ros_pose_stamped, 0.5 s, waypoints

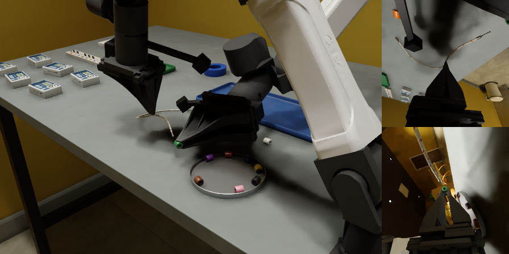R 372 285 46, -11 96 -25, -6 -25 -97, 11. L 483 250 62, 20 -4 -98, -21 97 -9, 0. Camera -32 698 358, 61 -65 -45, -75 -66 -5
right_pose: {position: {x: 0.3722, y: 0.2845, z: 0.0460}, orientation: {x: -0.790, y: -0.012, z: 0.062, w: 0.610}}
right_gripper: {position: 0.0109}
left_pose: {position: {x: 0.4829, y: 0.2501, z: 0.0618}, orientation: {x: -0.108, y: 0.989, z: -0.032, w: 0.098}}
left_gripper: {position: 0.0000}

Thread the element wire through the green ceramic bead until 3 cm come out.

right_pose: {position: {x: 0.3782, y: 0.2846, z: 0.0505}, orientation: {x: -0.794, y: 0.037, z: 0.067, w: 0.604}}
right_gripper: {position: 0.0093}
left_pose: {position: {x: 0.4839, y: 0.2504, z: 0.0612}, orientation: {x: -0.097, y: 0.994, z: 0.001, w: 0.053}}
